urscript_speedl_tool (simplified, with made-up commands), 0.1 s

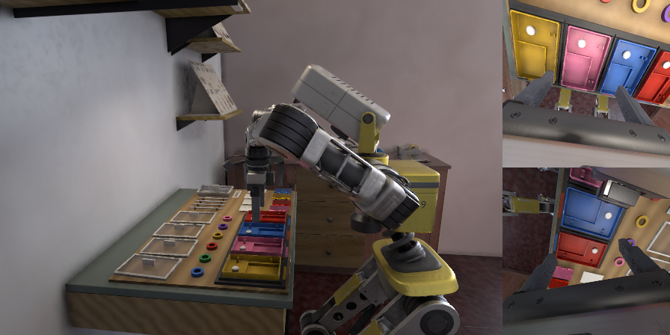R 36 303 1009, 0 100 0, -93 0 -36, 100. L 14 337 872, 0 100 1, 14 -1 99, 100. Base. Camera 479, 0 24 97, 100 2 0

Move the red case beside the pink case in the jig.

right: speedl(in_tool([-0.079, -0.021, 0.084, 0.00, 0.00, 1.55]), a=5)
right: rq_move(24)
left: speedl(in_tool([0.000, 0.000, 0.000, 0.00, 0.00, 0.00]), a=5)
left: rq_move(23)
set_base([0.000, 0.000, 0.00])
